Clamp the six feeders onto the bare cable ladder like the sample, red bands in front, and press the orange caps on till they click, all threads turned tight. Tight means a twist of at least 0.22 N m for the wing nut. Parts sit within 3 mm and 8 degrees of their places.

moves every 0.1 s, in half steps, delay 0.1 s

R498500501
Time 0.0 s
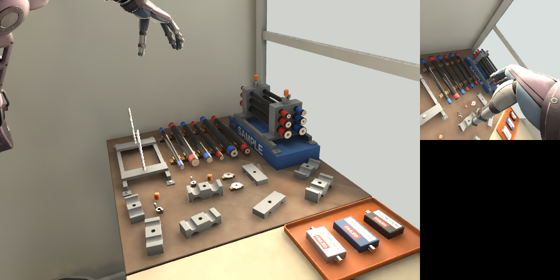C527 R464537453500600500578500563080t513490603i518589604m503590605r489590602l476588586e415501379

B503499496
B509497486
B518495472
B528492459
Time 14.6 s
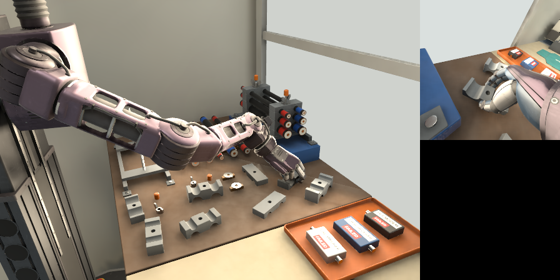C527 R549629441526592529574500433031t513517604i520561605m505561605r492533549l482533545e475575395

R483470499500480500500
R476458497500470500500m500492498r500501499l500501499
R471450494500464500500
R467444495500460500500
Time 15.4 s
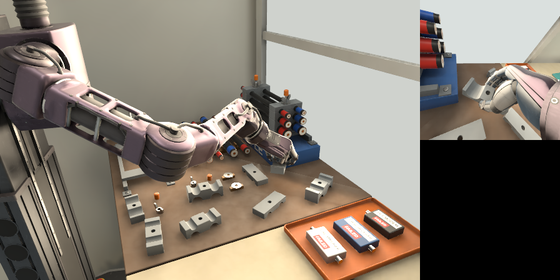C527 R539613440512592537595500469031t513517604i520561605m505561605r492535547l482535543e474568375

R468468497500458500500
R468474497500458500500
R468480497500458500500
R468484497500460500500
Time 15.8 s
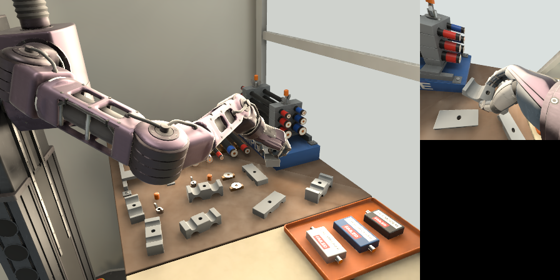C527 R533608439502592539600499496031t513517604i520561605m506561605r492535547l482535543e472563366

R468488497501460502500
R468492497501458502500
R468498499500458500500
R468504499500460500500
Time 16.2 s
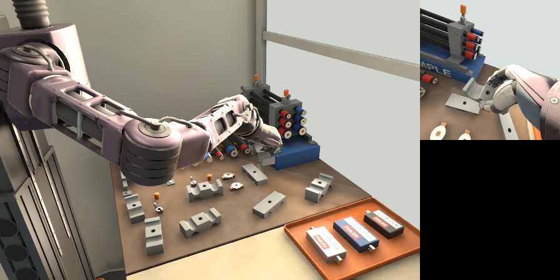C527 R526606438491592538597500523031t513517604i520561605m506561605r492535547l482535543e470560360

R472512498500468500500e496488487
R481524499500476500500e498496494
R489526499500486500500
hold
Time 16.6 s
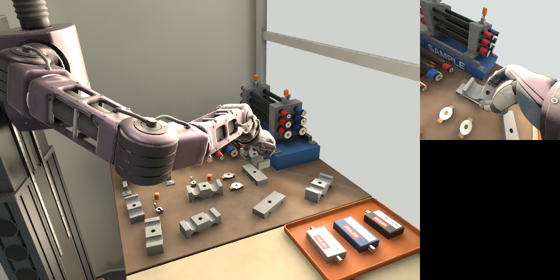C527 R522609437484592535591500542031t513517604i520561605m506561605r492535547l482535543e469558357

R496504501
hold
hold
B496500503
B487501510
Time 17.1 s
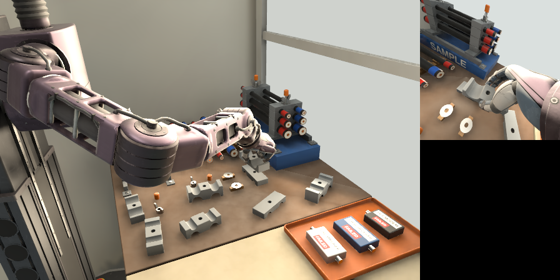C527 R521610437483592535590500543031t513517604i520561605m506561605r492535547l482535543e469558358

B472503520
B458504529
B447504537
B440504543
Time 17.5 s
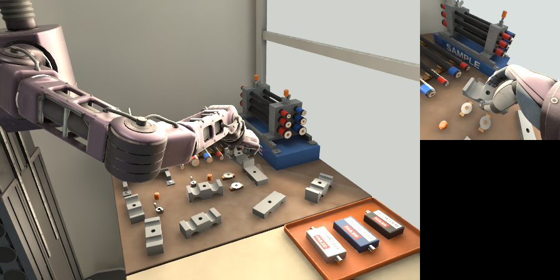C527 R509610446481592534587500549031t513517604i520561605m506561605r492535547l482535543e463558362

B436504546
B438504545
B443503541
B451503536
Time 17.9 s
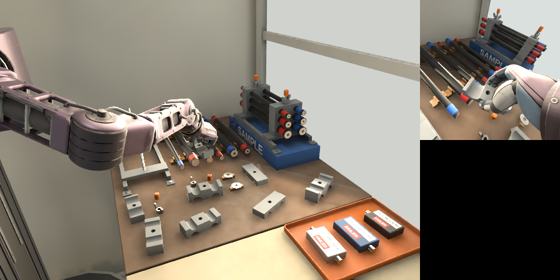C527 R480610460477592531580500560031t513517604i520561605m506561605r492535547l482535543e447558371

B463503527
B477502517
hold
hold
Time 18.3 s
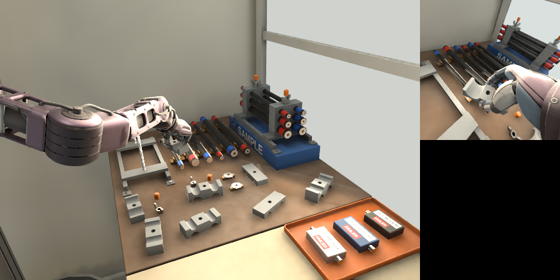C527 R464610466475592530576499565031t513517604i520561605m506561605r492535547l482535543e436558376

hold
hold
Rt503518495r499501500
hold
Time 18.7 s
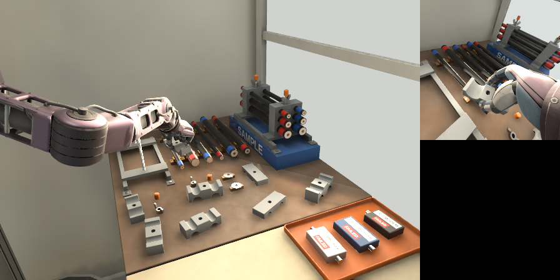C527 R466610467475592530576500565031t513517604i520561605m506561605r492535547l482535543e436558376

hold
hold
R499488502500492500500
R497476505500484500500
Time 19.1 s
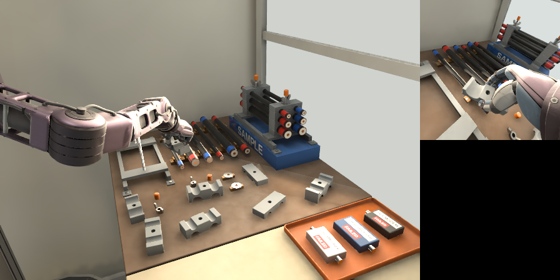C527 R466610467475592530576500565031t514517604i520561605m506561605r491536547l482535543e436558376

R498460507500474500500
R498450509500466500500
R496442509500460500500
R492444507501458498500t500518496
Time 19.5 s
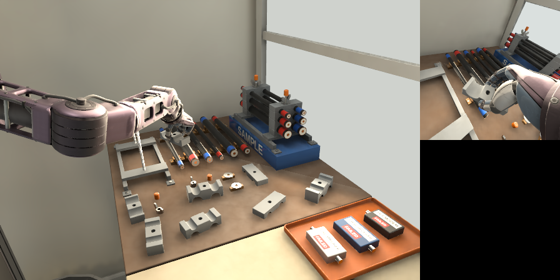C527 R465603467469592524562500578031t514517604i520561605m506561605r491536547l482535543e437555377

R488446503501458498500
R484452501500458500500
R479454498500458500500
R474460495500458500500
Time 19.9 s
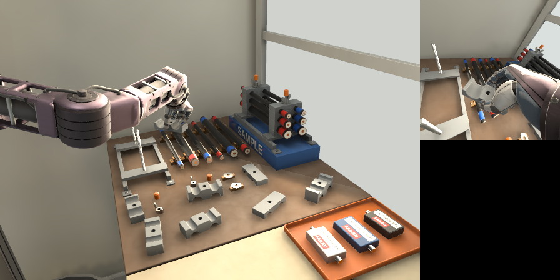C527 R463593468464592515538499592031t513517604i520561605m506561605r491536547l482535543e439552380

R470464490500458500500
R466468489500458500500
R460472484500458500500e504488505
R455476482500458500500e502488501
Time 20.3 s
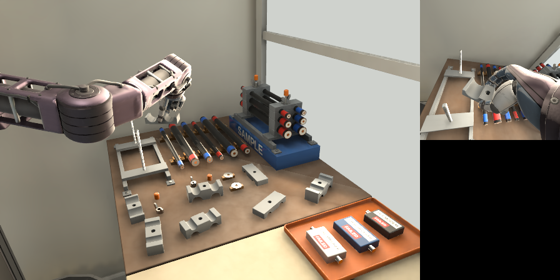C527 R458586465462592505511499599031t513517604i520561605m506561605r491536547l482535543e440550383

R450482477500458500500e500486494
R445488474500458500500e502480493
R442492473500458500500e501474489
R445498474500462500500e498478486
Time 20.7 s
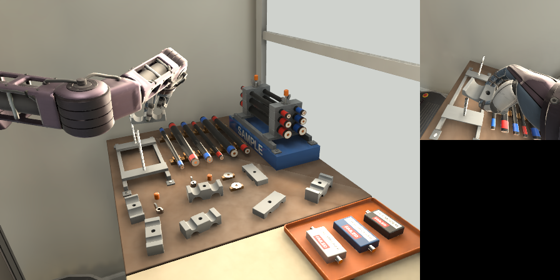C527 R448583460462592495483499599031t513517604i520561605m506561605r491536547l482535543e440547382

R457514481500472500500e500486492
R471526487500482500500e498496494
R486522496e499500496
R496508499e499498498
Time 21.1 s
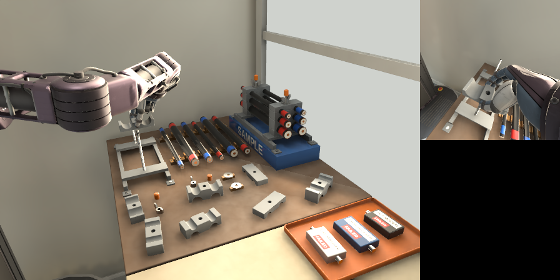C527 R441586456463592489467498594031t513517604i520561605m506561605r491536547l482535543e440544380

Re499500498
hold
hold
R497502503498500501500
R497504505496502501500
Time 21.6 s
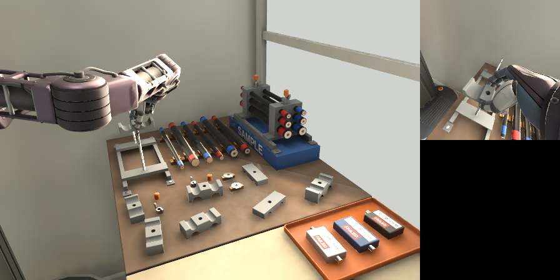C527 R441587456463592488466498594031t513517604i520561605m506561605r491536547l482535543e440544380

R497506505
R497506503
R496508501
R496510501498500499500
